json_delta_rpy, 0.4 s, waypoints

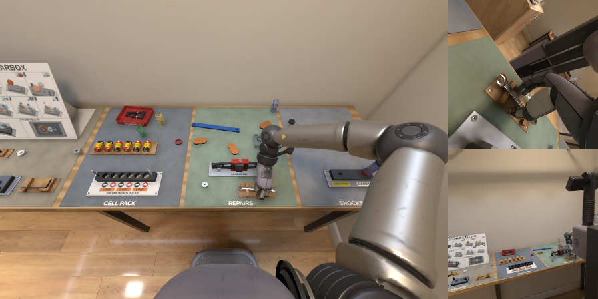R 358 -128 21, 0 15 -99, -100 4 1, 35, tips 12 15 105, 20 63 105, 5 63 105, -8 34 55. Base. Head 0 56. Camera 122 -2 618, 56 0 -83, 0 -100 0

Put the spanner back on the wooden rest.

{"arm": {"position": {"x": -2.9, "y": -12.8, "z": 77.0}, "rotation": {"roll": -0.9, "pitch": -2.2, "yaw": 4.6}, "thumb": {"thumb_x": 0.1, "thumb_y": -0.6, "thumb_z": -0.4}, "index": {"index_x": 0.0, "index_y": -0.4, "index_z": 0.0}, "middle": {"middle_x": 0.0, "middle_y": 0.1, "middle_z": 0.0}, "ring": {"ring_x": 0.0, "ring_y": 0.0, "ring_z": 0.2}}, "base": {"forward": 0.0, "left": 0.1, "turn_left": 0.0}, "head": {"pan": -0.1, "tilt": -0.1}}
